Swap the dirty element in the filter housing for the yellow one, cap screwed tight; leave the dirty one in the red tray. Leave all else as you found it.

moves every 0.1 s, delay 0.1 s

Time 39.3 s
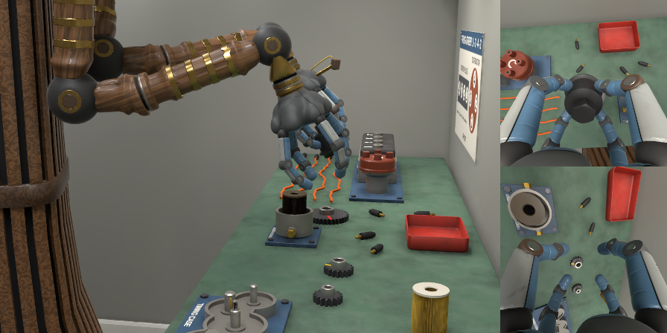C512 R539574610534594496552478418080t500450679i549500679m500549679r451500679e416535603 L554568688556582490539464415063t500541678i542500678m500458678r459500678e417521664

R484499540500492516500 L516497539505501491500e504513527
R484500539501491516500 L512498530505501493500e503509521
R484502536501492515500 L506499517503501496500
R486504532501493513500
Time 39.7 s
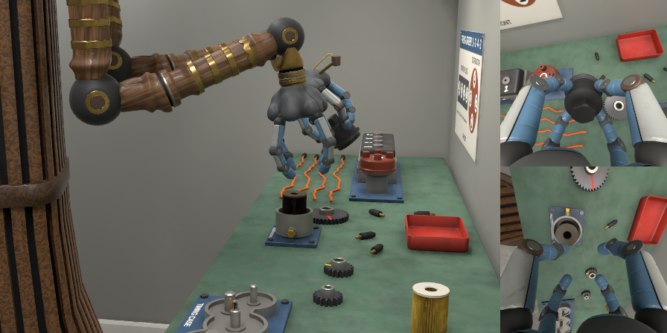C512 R531575627511599498566491425080t500450679i549500679m500549679r451500679e428535602 L561567704565576494532466412063t500541678i542500678m500458678r459500678e418525673

R491511521501495509500 L498499500
R495515510501498505500
R498510504
R499503501501500501500
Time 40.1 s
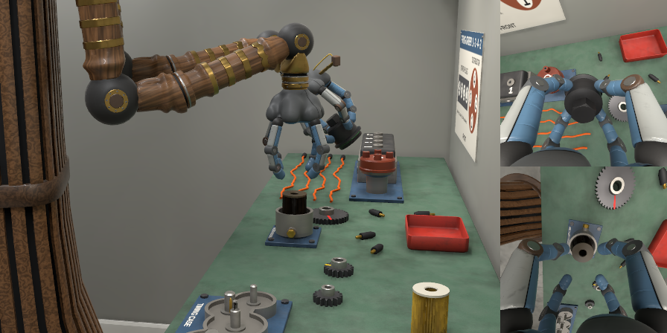C512 R528580635501600499571499429080t500450679i549500679m500549679r451500679e432535602 L562567704565576494532466412063t500541678i542500678m500458678r459500678e418525673

hold
hold
hold
hold
R499508500
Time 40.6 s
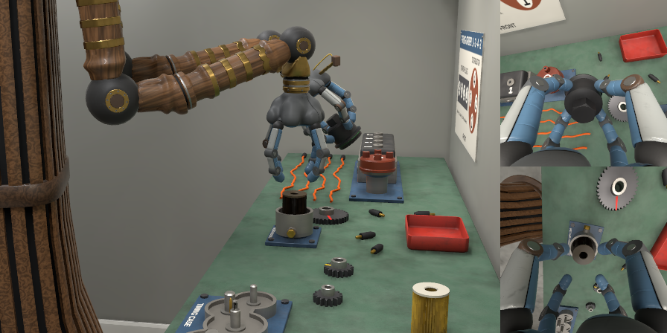C512 R528581635499600500571500429080t500450679i549500679m500549679r451500679e432535602 L562567704565576494532466412063t500541678i542500678m500458678r459500678e418525673

R499518500
R499524500 Lr530501486
R499525500t500503500i497500500m500497500r503500500
R498522500500500499500t500509500i491500500m500491500r509500500
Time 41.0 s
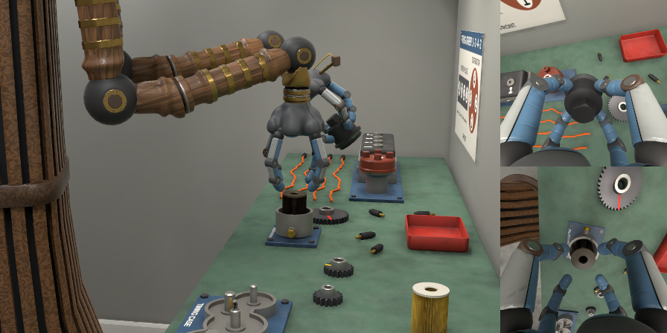C512 R528588635499600500571501429080t500450679i549500679m500549679r451500679e431535602 L561567704565576494532466412063t500541678i542500678m500458678r459500678e418525673

R498515500t500512500i488500500m500488500r513500500
R498507500t500513500i487500500m500487500r513500500
R499502501t500513500i487500500m500487500r513500500
Rt500512500i487500500m500487500r513500500
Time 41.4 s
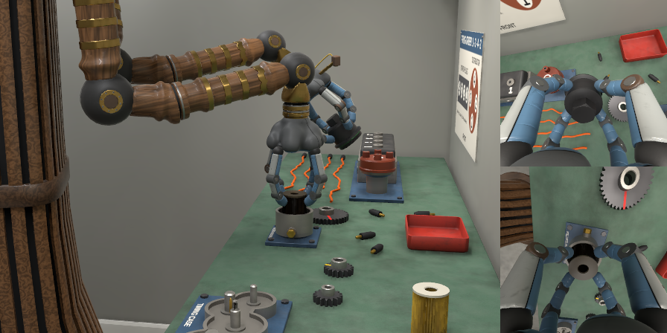C512 R528595635500600500571500429057t500462679i539500679m500539679r462500679e429535602 L562567704565576494532466412063t500541678i542500678m500458678r459501678e418525673

Rt500504498i494500497m500493497r508500497
Rt500512492i483500490m500481489r520500489
R499501500t500520487i471500482m500469481r531500481
Rt500522488i470500483m499468482r532500482
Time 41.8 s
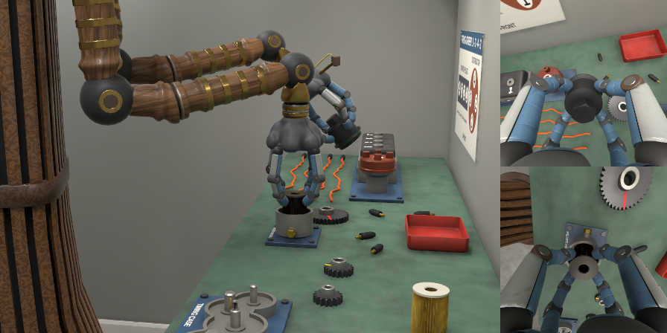C512 R528595635500600500571500429051t500465680i535500679m500536680r465500680e429535602 L561567704565576494532466412063t500541678i542500678m500458678r459501678e418525673

Rt500521489m499470483
R499493500m499470484
R499483500i471501484r530499483
R500471501m498470484
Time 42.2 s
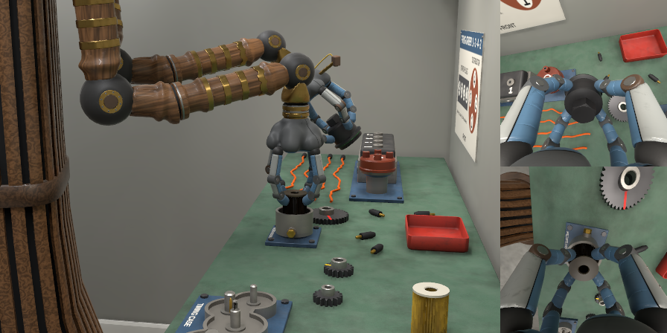C512 R528594635500600500571500429049t500466678i534499678m501535678r466501679e429535602 L562567704565576494532466412063t500541678i542500678m500458678r459501678e418525673

R501460501500500499500
R510460499501501496500
R526469497502502490500
R538481495503503485500
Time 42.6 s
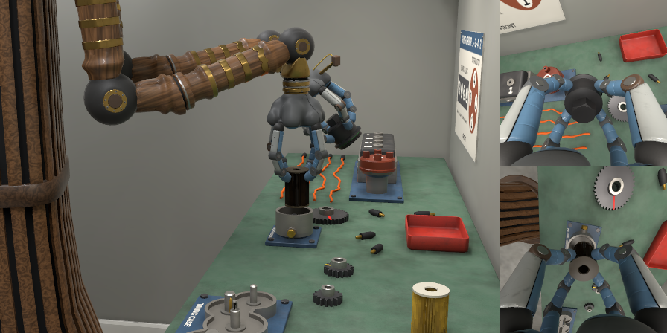C512 R532578635505600501570497429049t500466678i534500678m500535678r465500678e433535602 L562567704565576494532466412063t500541678i542500678m500458678r459501678e418525673

R543491494504503483500
R546498493505503482500
R548500493505503483500
R549501494504504487500
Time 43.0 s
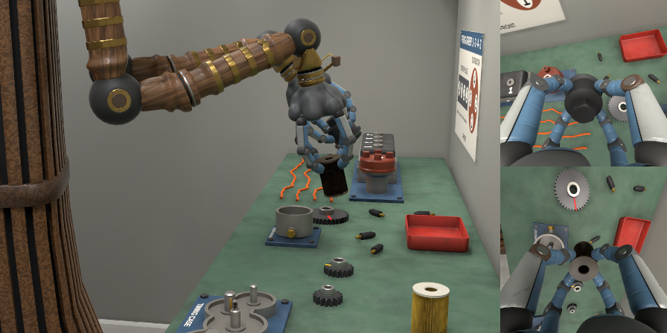C512 R552575632529595507564485425049t500466678i534500678m500535678r465500678e435535601 L562567704565576494532466412063t500541678i542500678m500458678r459501678e418525673

R552501494503504493500
R552502494501503500500
R550503494499503507500
R546502494499503511500e568479503
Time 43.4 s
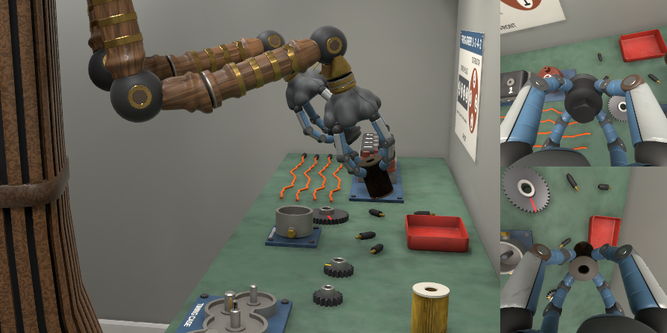C512 R575576629534594507560484421049t500466678i534500678m500535678r465500678e456530598 L561567704565576494532466412063t500541678i542500678m500458678r459501678e418525673

R542501495498503513500i471502485m498470484r531498484e567474513
R539500498498503513500e566468519
R535500498497502512500e562464517
R530502499497502511500e557462512 Li469502485m501529487
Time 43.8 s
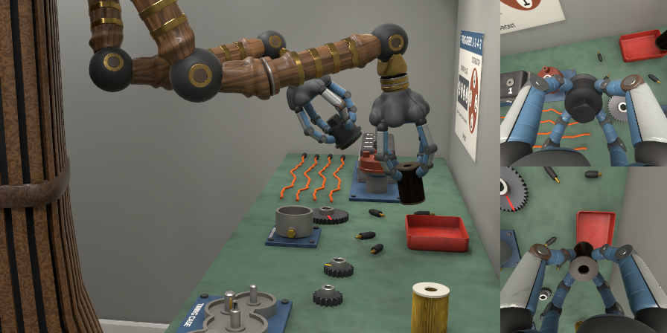C512 R594578626515599503558494419049t500466678i534500678m500535678r465500678e484517604 L562567704565576494532466412063t500541678i542500678m500458678r459501678e418525673

R527504498498502510500
R520509498499502507500
R512514498499501504500
R503511499
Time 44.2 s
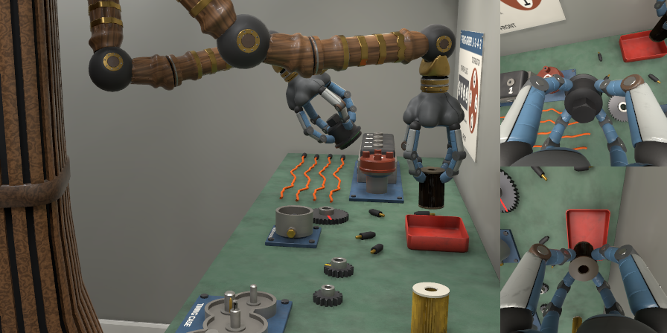C512 R604582626500600500556500417049t500466678i534500678m500535678r465500678e502503607 L562567704565576494532466412063t500542678i542500678m500459678r459501678e417525673

R499502500
hold
hold
hold
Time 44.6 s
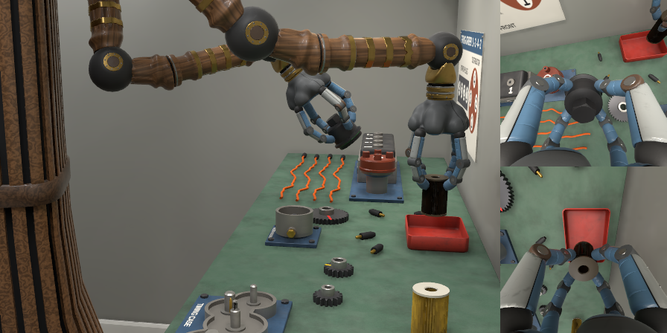C512 R605584625500600500556500417049t500466678i534500678m500535678r465500678e502503607 L561567704565576494532466412063t500542678i542500678m500459678r459501678e417525673

hold
R495505496
R491512492
R491520493
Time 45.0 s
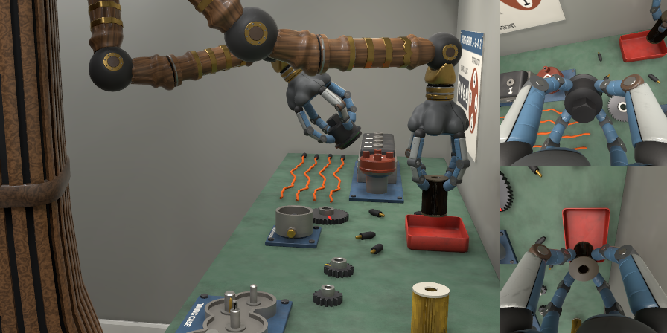C512 R604586624500600500556500417049t500466678i534500678m500535678r465500678e500505606 L562567704565576494532466412063t500542678i542500678m500459678r459501678e418525673

R494524497
R496524499
R499520500
R499514501
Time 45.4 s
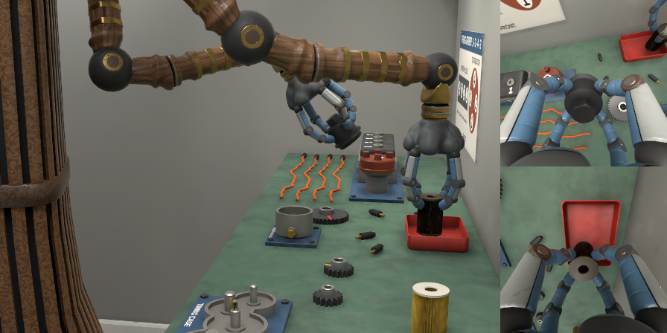C512 R602596622500600500556500417049t500466678i534500678m500535678r465500678e501504606 L562567704565576494532466412063t500542678i542500678m500459678r459501678e418525673

R498509501t500515493i478501490m498476489r524499489
R498504501t500505498i492500497m499492497r509500497
Rt500499500i501500500m500501500r499500500
Rt500499500i501500500m500501500
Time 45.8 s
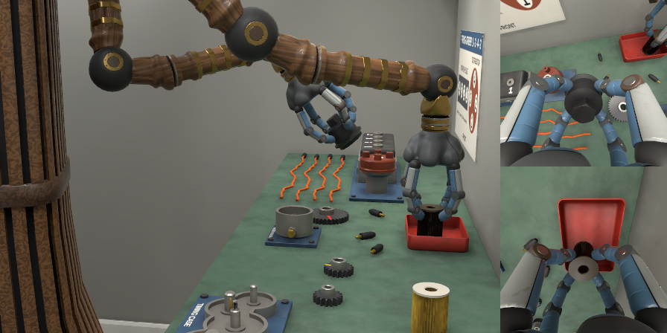C512 R603600622500600500556500417051t500465678i535500679m500536679r465500679e502503607 L562567704565576494532466412063t500542678i542500678m500459678r459501678e417525673

Rt500498500i501500500m500501500r499500500
Rt500498500i502500500m500502500r498500500
R498500500t500494500i506500500m500505500r494500500
Rt500489500i513500500m500512500r488500500
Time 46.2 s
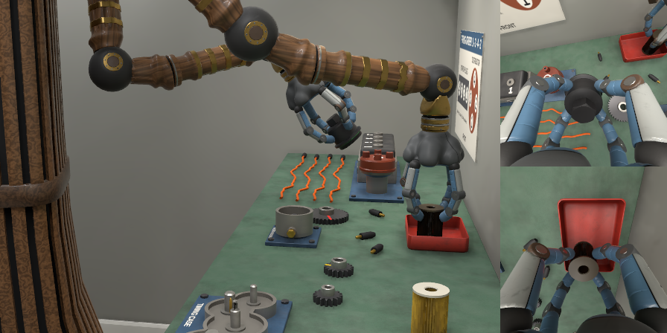C512 R603601622500600500556500417055t500463679i537500679m500538679r463500679e502503607 L562567704565576494532466412063t500542678i542500678m500459678r459501678e418525673

Rt500489500r489500500
hold
hold
hold
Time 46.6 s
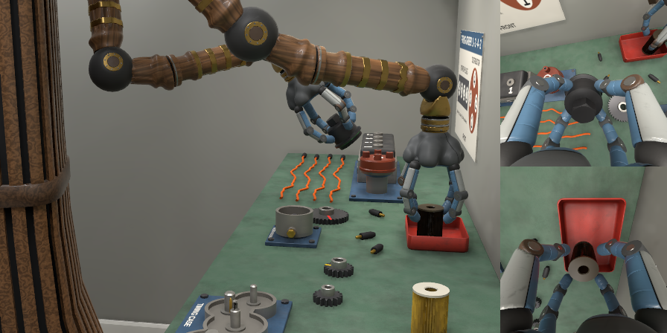C512 R602601622500600500556500417079t500451679i549500679m500549679r451500679e502503607 L562567704565576494532466412063t500542678i542500678m500459678r459501678e417525673

hold
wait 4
R497498500
hold
hold
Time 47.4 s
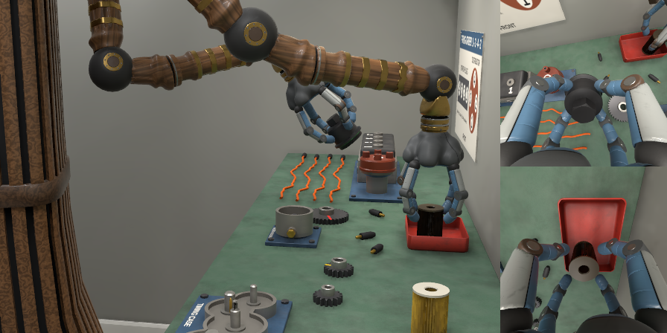C512 R602601622500600500556500417079t500451679i550500679m500549679r450500679e502503607 L562567704565576494532466412063t500542678i542500678m500459678r459501678e418525673

hold
R499487501
R498475500
R497465496499501498500
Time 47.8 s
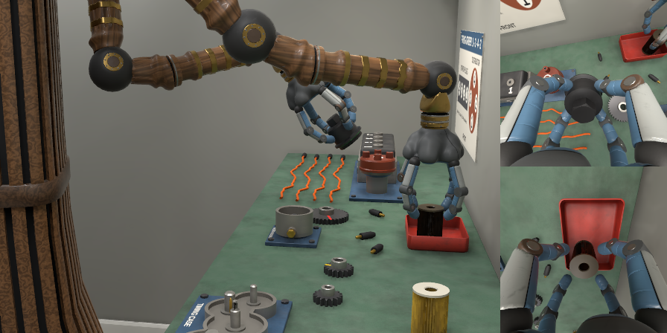C512 R602595622501600500556500417079t500451679i550500679m500549679r450500679e500505606 L562567704565576494532466412063t500542678i542500678m500459678r459501678e418525673

R495461489499502496500
R492469477498504491500
R488482464498506487500
R485491458498507485500
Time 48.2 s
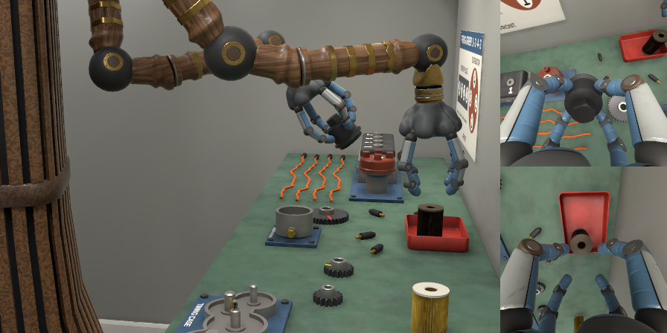C512 R600583615511599498552493415079t500451679i550500679m500549679r450500679e491513603 L562567704565576494532466412063t500542678i542500678m500459678r459501678e418525673

R486493456498508483500
R487496457498508483500
R487496457498507483500
R487496456499507482500
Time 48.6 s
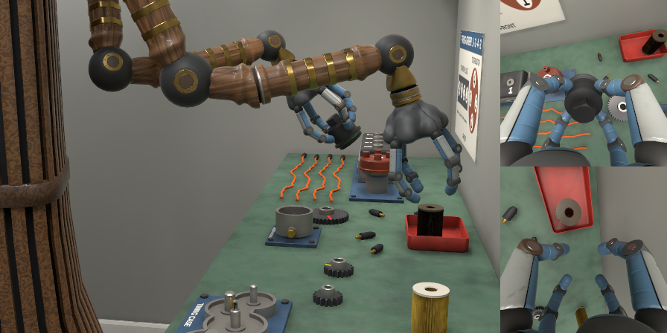C512 R595580593537593493537478410079t500451679i550500679m500550679r450500679e465527597 L562567704565576494532466412063t500542678i542500678m500459678r459501678e418525673

R486496456500507482500
R485496453500507483500
R486495451501507485500
R486496449503507491500
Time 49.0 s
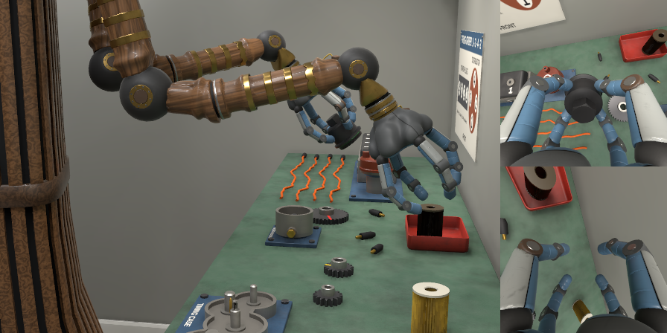C512 R591578576556582489524472407079t500451679i550500679m500550679r450500679e450532595 L561567704565576494532466412063t500542678i542500678m500459678r459501678e418525673

R486496449504508497500
R488497450505508505500
R489498451506507512500
R491497454507507515500
